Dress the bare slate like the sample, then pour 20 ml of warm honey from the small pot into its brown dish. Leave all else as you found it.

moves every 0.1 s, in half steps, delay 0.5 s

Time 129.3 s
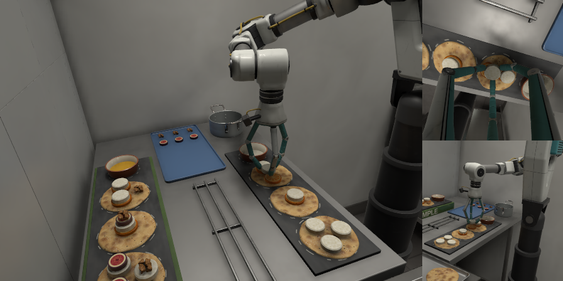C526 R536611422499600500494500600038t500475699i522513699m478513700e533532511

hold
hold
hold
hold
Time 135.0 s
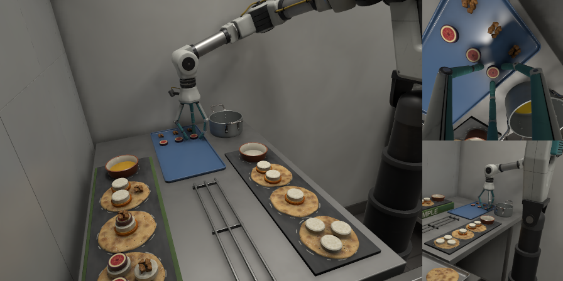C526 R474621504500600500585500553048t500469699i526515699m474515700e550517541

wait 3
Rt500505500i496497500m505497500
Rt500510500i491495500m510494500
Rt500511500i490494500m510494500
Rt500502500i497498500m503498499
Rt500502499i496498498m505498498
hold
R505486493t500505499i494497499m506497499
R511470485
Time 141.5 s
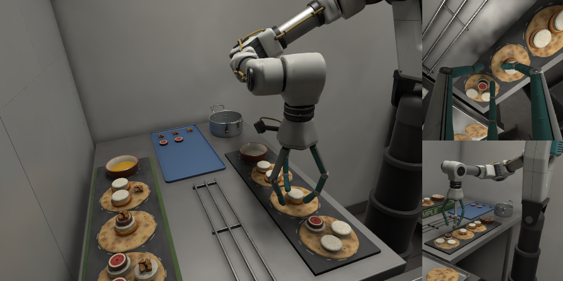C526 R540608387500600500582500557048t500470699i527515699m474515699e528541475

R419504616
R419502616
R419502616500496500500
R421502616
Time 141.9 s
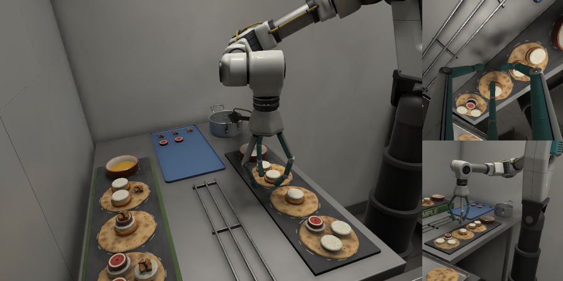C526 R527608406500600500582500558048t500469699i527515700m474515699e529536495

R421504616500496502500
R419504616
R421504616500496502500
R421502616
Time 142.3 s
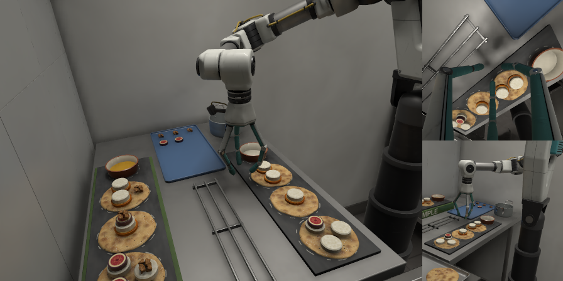C526 R513609425500600500581500559048t500469699i527515700m474515699e532531511

R419502616
R419502616500498500500
R419502616
R421502616500496500500
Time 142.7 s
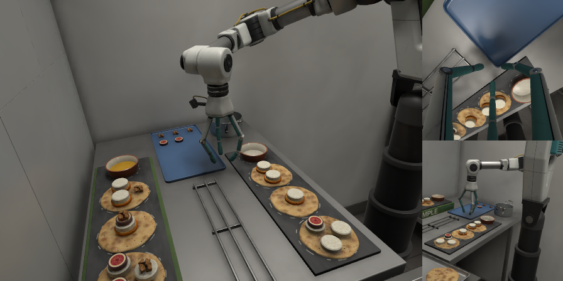C526 R500610444500600500579500561048t500469699i527515700m474515699e537526523

R421502616
R423502614
R424504612502498502500
R433504601
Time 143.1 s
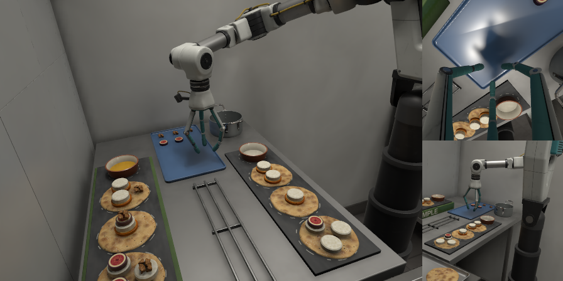C526 R486611462500600500578500562048t500469699i527515700m474515699e541522530

R442506586502498502500
R456508566
R468510547
R482508526
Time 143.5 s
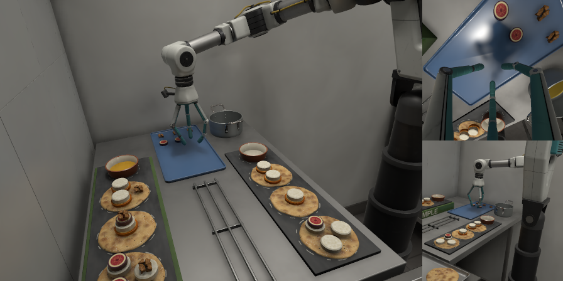C526 R473612481501600500577500563048t500469699i527515700m474515699e543520533

hold
hold
hold
hold
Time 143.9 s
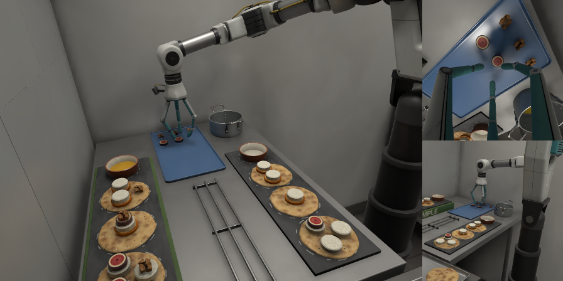C526 R462614496501600500577499564048t500469699i527515700m474515699e542520532

R502510500
R502522500
R502530500
R502526500
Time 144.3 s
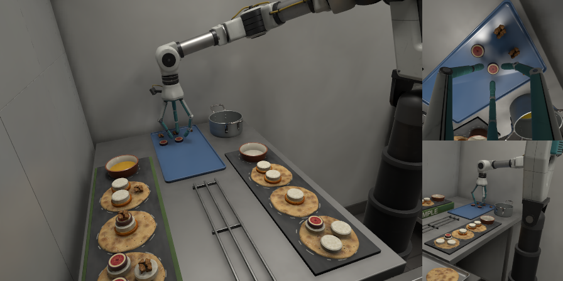C526 R460615499500600500577500564048t500469699i527515700m474515699e541521531

R502516500
hold
hold
hold
hold
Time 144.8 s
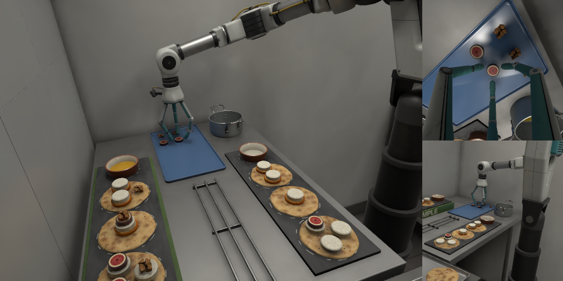C526 R459618500500600500577499564048t500469699i527515700m474515699e541522530

Rt500505500i495497500m504498500
Rt500511500i490494500m509495500
Rt500511500i489494500m510494500
Rt500502500i496498499m503498500
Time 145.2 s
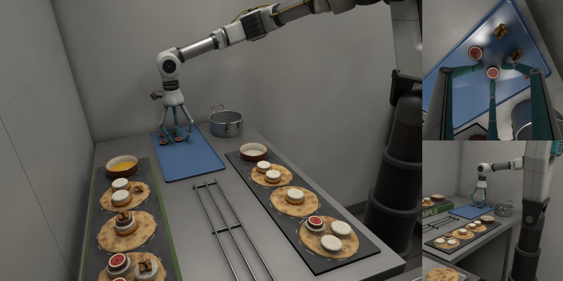C526 R459621500500600500577500564048t500469699i527515700m474515699e541523529

Rt500502499i495497498m505497498
R504498498
R507488493t500506499i494497499m506497499
R513470485t500505499
R527458463500502502500
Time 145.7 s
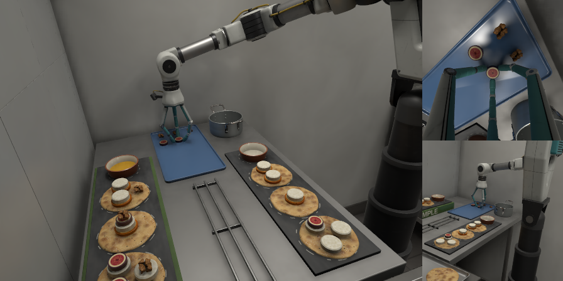C526 R459621500500600500577500564031t500478699i519511700m480511700e541523529

R548458431500504502500m506497498
R567468403500506500500e508486515
R579478386500508500500
R583484380500508498500
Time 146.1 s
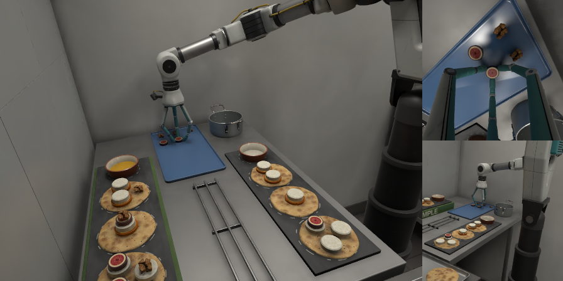C526 R459621499500600500577500564030t500478699i518510699m481510699e541523529

R585488377500510498500
R587490377498510498500
R587490377498512500500
R587492377498512500500
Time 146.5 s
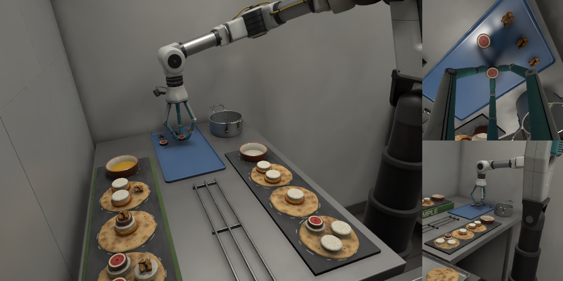C526 R465615491499600501578500563029t500479699i518510700m482511699e542520532

R587490377500512500500
R584492375500512498500i495497498m504496499
R584490375500512498500
R584490375500514498500
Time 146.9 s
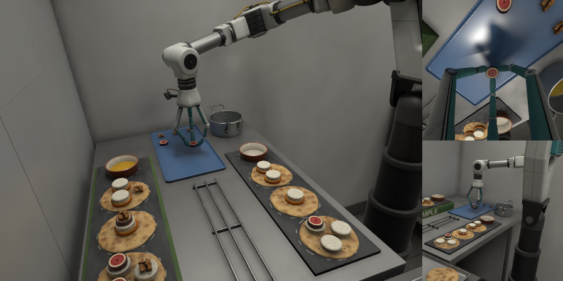C526 R476613474499600501581500559028t500479699i518510700m482511699e542521531

R585490377500514498500
R587490377500514500500
R585492377500512500500
R587490377500512500500
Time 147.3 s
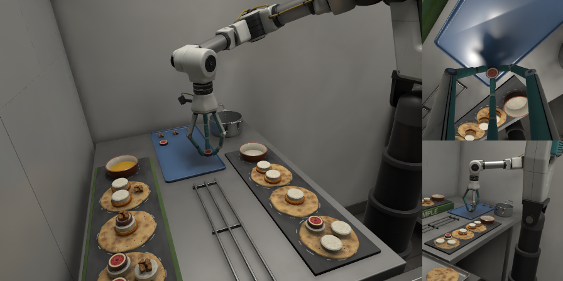C526 R492612452499600500585500553028t500479699i517510700m482510699e539524526

R585490377500512500500
R585490377498514500500i497496499m505498498e477528404
R585492377500514500500
R585492377500514500500
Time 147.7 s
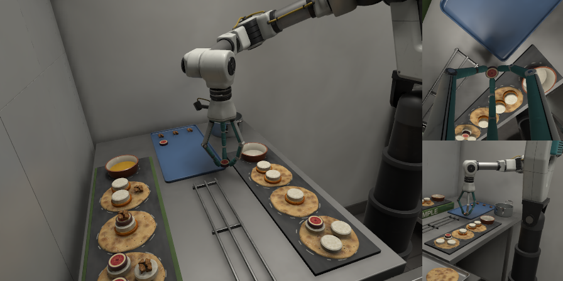C526 R505611433500600500588500547028t500479699i517510699m482510699e534529516

R587492377500512500500
R587492377500512500500i495498498m503497499
R587490377498510500500
R585490377498510500500
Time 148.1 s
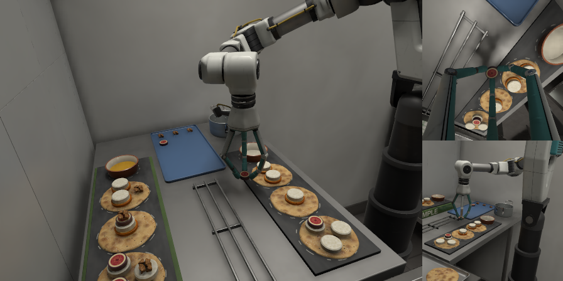C526 R518610413500600500592500540028t500479699i517510699m482510699e530535501

R585490377498510500500
R585494379500510500500
R581496384500510500500
R572506397
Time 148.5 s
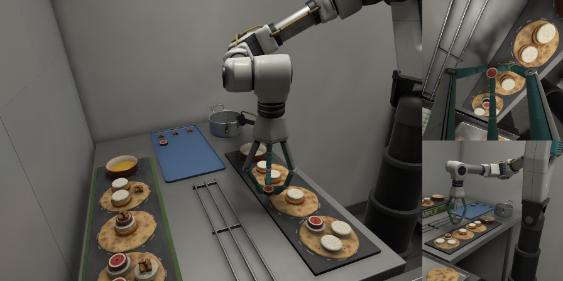C526 R530609396500600501594500534028t500479699i518509699m483510699e528539482

R560518416498506500500
R543528442
R525534467
R511528487i497497499m504498499
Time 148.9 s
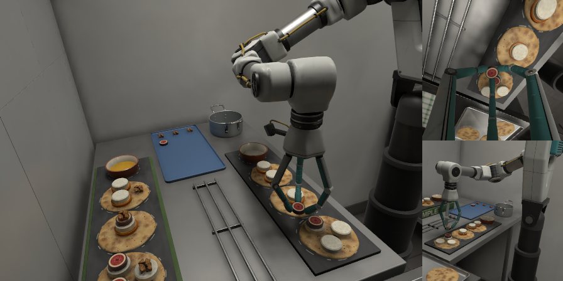C526 R545608374500600500596500528028t500479699i517509699m482510699e530543461

R504518496
hold
hold
hold
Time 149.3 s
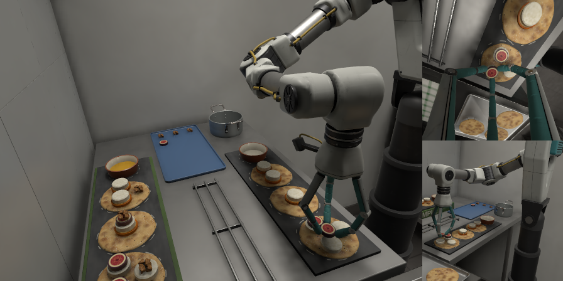C526 R555610360500600500597500524028t500479699i517509699m482510699e534545446

hold
hold
R504498500502500502500t500503499m503498499
R504496500t500501500i499499500m501499500
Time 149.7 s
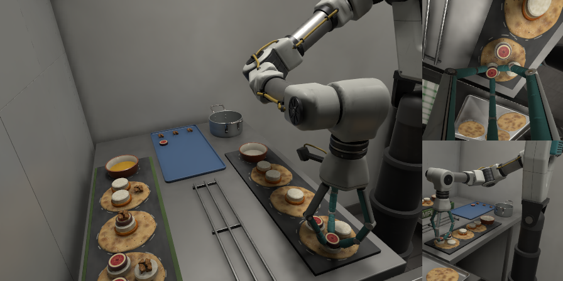C526 R556614358500600500597500524028t500479699i518509699m482510699e536547445

R502492500t500499500i501500500m499500500
R502488500500500500500t500499500i501501500m499501500
R502478500t500498500i502501500m498501500
R498468504t500497500i502501500m498501500
R478464526500504500500t500494500i506503500m495503500
R455466557500508500500t500493500i507504500m494504500
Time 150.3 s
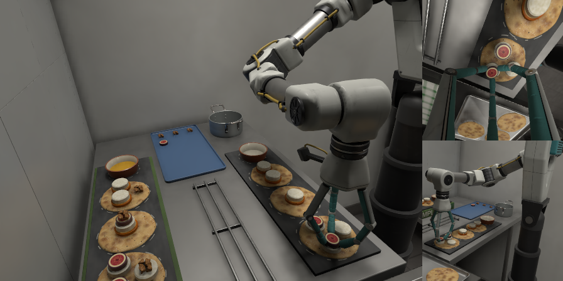C526 R556614358500600500597500524029t500479699i518509699m482510699e536547445

R432478585500512500500i505504500
R420488604500516500500
R412496613500518500500m499501500
R411502615502520500500
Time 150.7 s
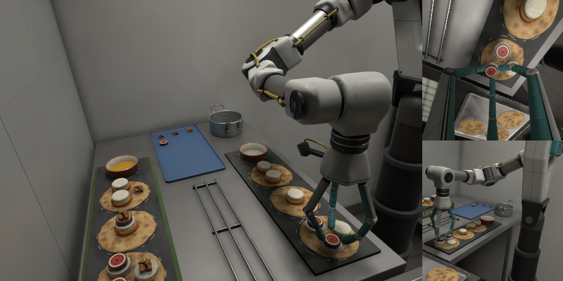C526 R556611359500600500597500524034t500476699i520511699m480511699e535546445

R411502615502520500500
R411504615502522500500
R411502615500524500500
R409502615500524500500
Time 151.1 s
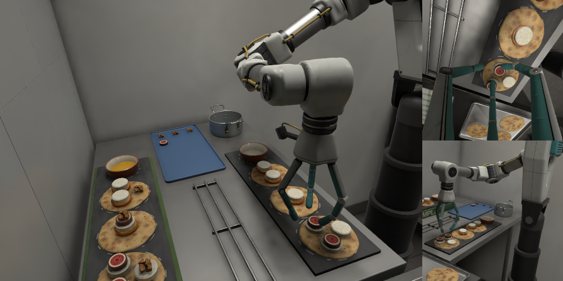C526 R545607372500600500598500518048t500470699i526515699m474515699e530544457

R409504615500526502500
R409504615502526502500
R411504615502526502500
R411502615502528500500
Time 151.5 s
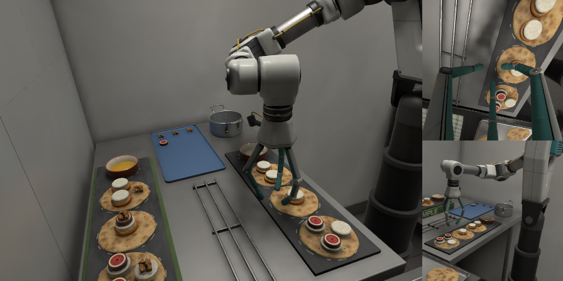C526 R530608390500600500600500506048t500470699i526515699m474515699e528541477

R409502615500528500500
R409502615500528500500
R409502615500528502500
R409504615500528502500
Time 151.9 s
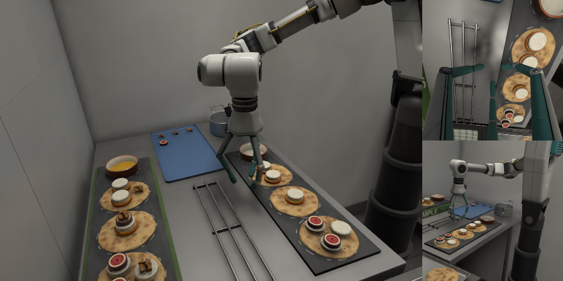C526 R515609409500600500600500492048t500470699i526515699m474515699e529538495

R411502615500526502500
R411504615500526502500
R411502615500526502500
R411502615500526500500
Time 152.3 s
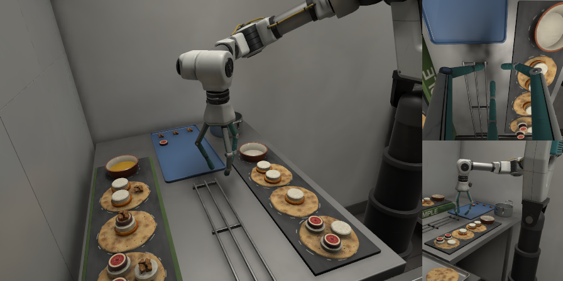C526 R500610427500600500597500477048t500470699i526515699m474515699e532534508

R409502615500526500500
R409502615502524502500
R409502615502524502500
R411502615502522502500
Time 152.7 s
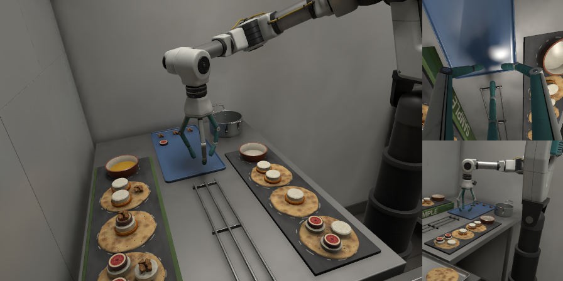C526 R484611446500600500593500462048t500470699i526515699m474515699e536530517

R413502615500520502500
R416502611500518502500
R423502600500516502500
R434504585500514502500
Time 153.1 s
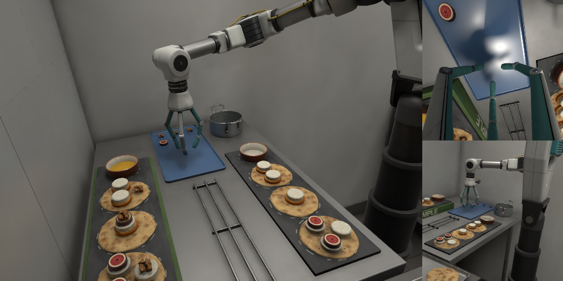C526 R469612464500600500586500450048t500470699i526515699m474515699e537528521

R450510565502510502500
R465510550
R481508528
R491502515
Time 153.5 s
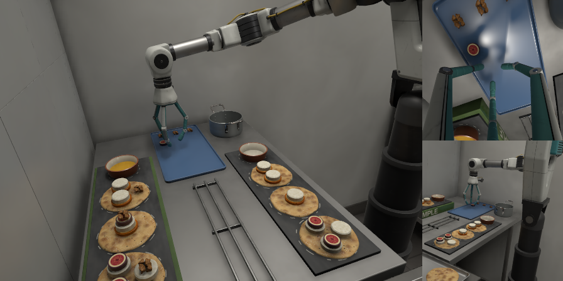C526 R454613483500600500580500440048t500470699i526515699m474515699e535526520

hold
hold
hold
R504510498
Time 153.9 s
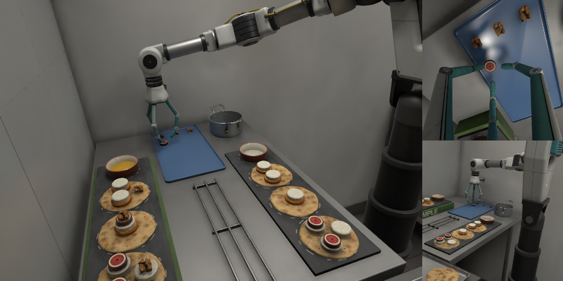C526 R446614493500600500577499436048t500470699i526515699m474515699e532525515

R504522498
R504530498
R504526498
R504516500
hold
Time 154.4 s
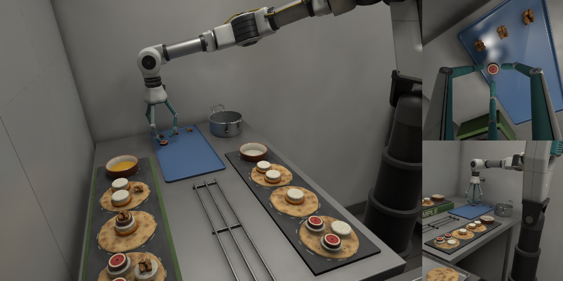C526 R444615495500600500577500436048t500470699i526515699m474515699e531525514

hold
hold
hold
Rt500505500i495497500m504497500
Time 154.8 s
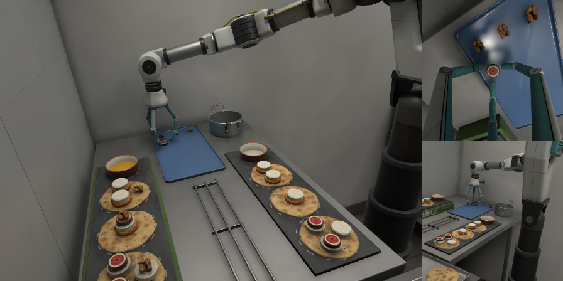C526 R444619495500600500577500436048t500470699i526515699m474515699e531527512

Rt500511500i490495500m509495500
Rt500511500i490494500m510494500
Rt500502499i497498499m503498499
Rt500502499i495497498m504497498
hold
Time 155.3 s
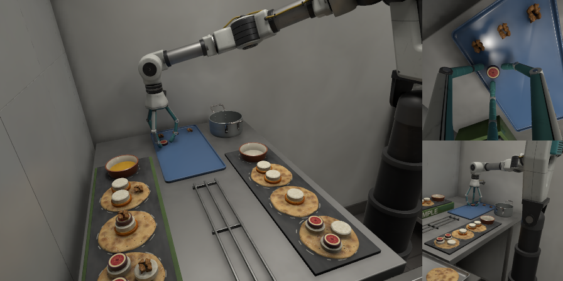C526 R444621495500600500577500436048t500470699i526515699m474515699e531527512

R508486495t500505499m505498499
R515470489
R531458471500498500500
R557458448500494500500i495497499m505497499
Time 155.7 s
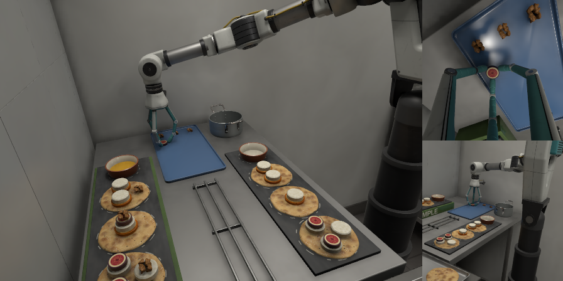C526 R444621495500600500577500436032t500478699i519511699m480511699e531527512

R581466426500488500500t500503500
R598476412500486500500
R603482404498484498500
R605488402498482498500
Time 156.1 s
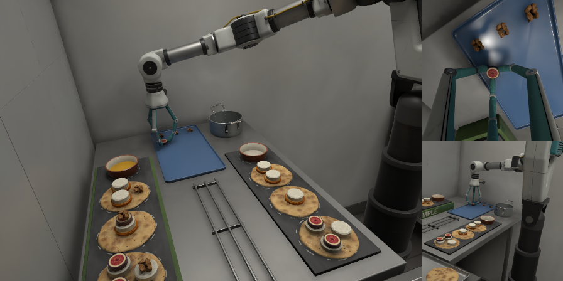C526 R445619494500600501577501436030t500479699i518510699m481511699e532527513

R605490402500482498500
R605490402500480498500
R607490401500480498500
R605490402500478498500
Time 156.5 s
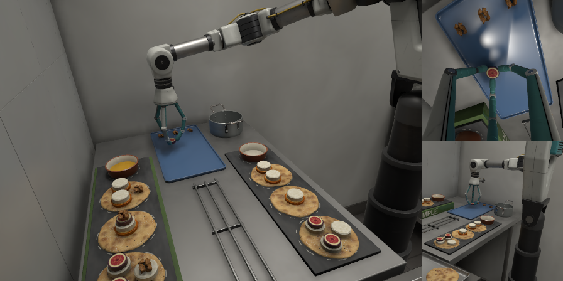C526 R457614483499600501580501441029t500479699i518510699m481511699e536526522

R605490402500478498500
R605490400498478498500
R605490400498478498500
R605490402500476500500
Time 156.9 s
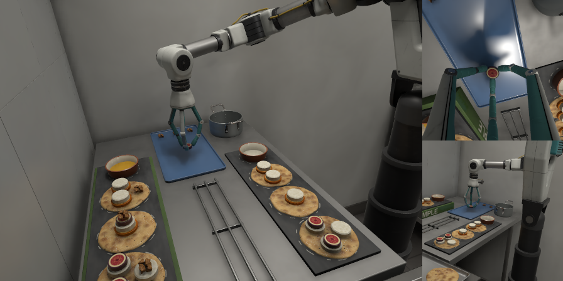C526 R474612467499600501586501449029t500479699i518510699m482511699e540526526

R605490402500476500500
R605490402500476500500t500504499i497497499m503497499
R603490402500478498500
R603490402500478498500
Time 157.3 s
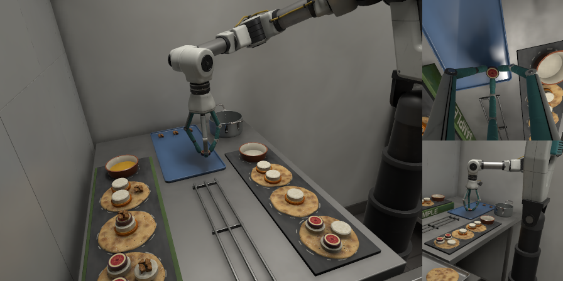C526 R490611451499600500592501460029t500479699i517510699m482511699e540528525

R603490402500480498500
R605490402500480498500
R605490402500480500500
R605490402500482500500
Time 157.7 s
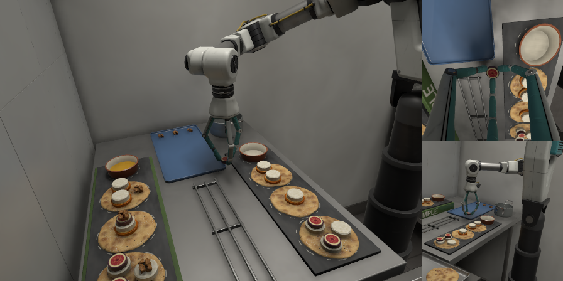C526 R507610436499600500596501472029t500479699i517510699m482510699e538532520

R601492404500484500500
R597492406500486500500
R588498417500488500500
R576506428500490500500
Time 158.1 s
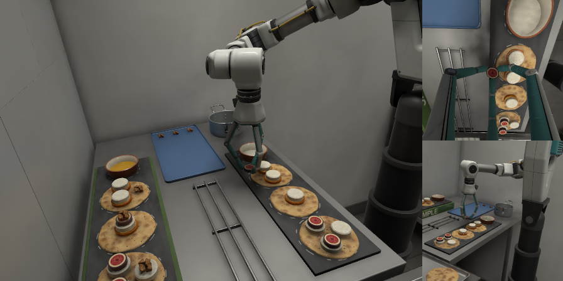C526 R523609420500600500599500484029t500479699i518510699m482510699e535537509

R556516450
R533522471498496498500
R515522487
hold
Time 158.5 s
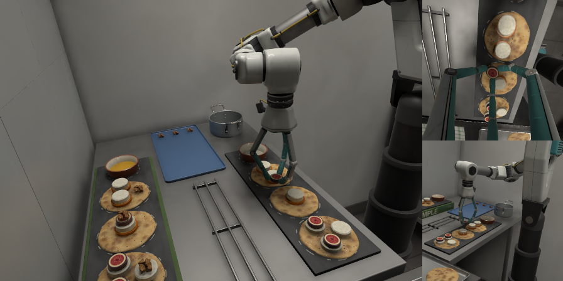C526 R539608405500600500600500493029t500479699i518510699m482510699e532543495

R504506500500500500500
hold
hold
hold
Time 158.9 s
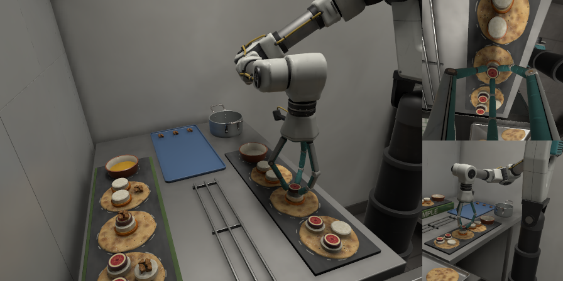C526 R547611397500600500600500496029t500479699i518510699m482510699e532547484

Rt500502500i498499500m502499500
R504496498t500499500i500500501m500500501
R504492498i501500500m499500500
R502488498t500498500i501501500m499501500
R502478500t500498500i502501499m498501499
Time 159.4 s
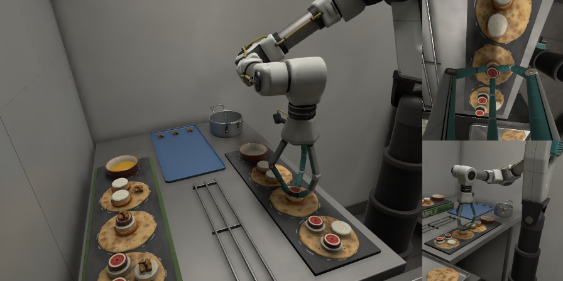C526 R547612397500600500600500496029t500479699i518510699m482510699e533548484

R498468504t500497500i503502500m497502500
R483464530500498502500t500496500i504502500
R463468558502496502500i503502500m498501500
R446478590502494502500i502502500m498501500
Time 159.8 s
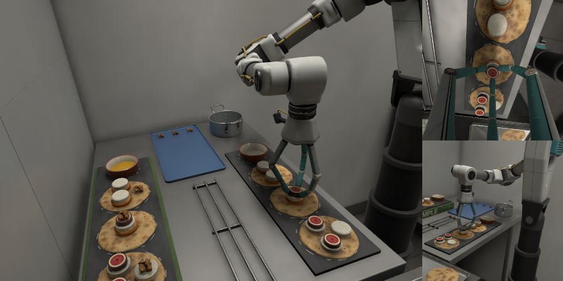C526 R547612397500600500600500496031t500478699i519510700m481511699e533548484

R436490607502492500500
R431498617502492500500
R429502619504490500500
R427504620504490500500
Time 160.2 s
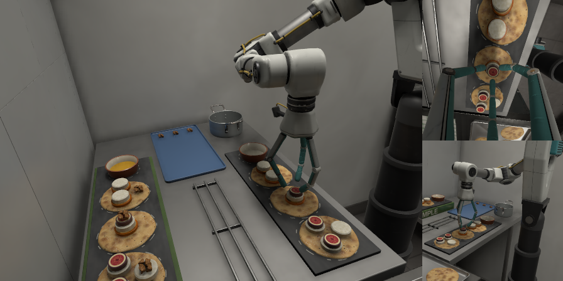C526 R546607399500600500600500497039t500474699i522512699m478513699e532546485

R427506620504488502500
R425506620504488502500
R427504620504488502500e537442595
R427504620504488502500
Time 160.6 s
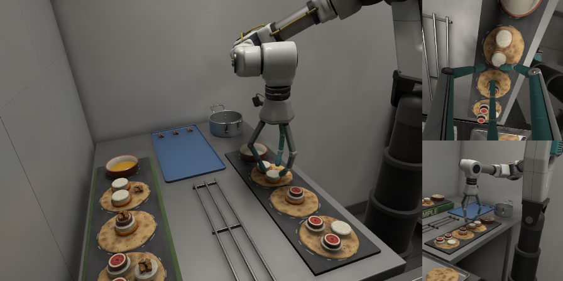C526 R535606416500600501600500501041t500473699i523514699m476513699e533540501

R427504620504488502500
R427504620504488502500
R427504620504488502500
R427504620504486500500
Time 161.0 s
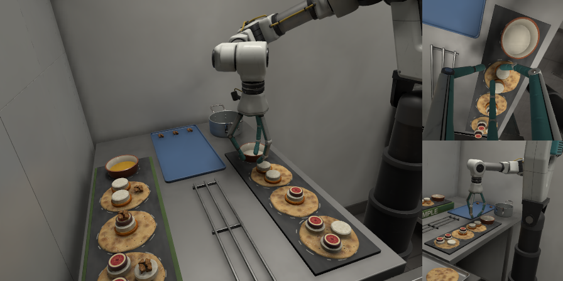C526 R523607436499600503600500508041t500473699i523514699m476513699e538532519

R427506621504486502500
R427506621504486502500
R427504621504488502500
R427504620504488502500
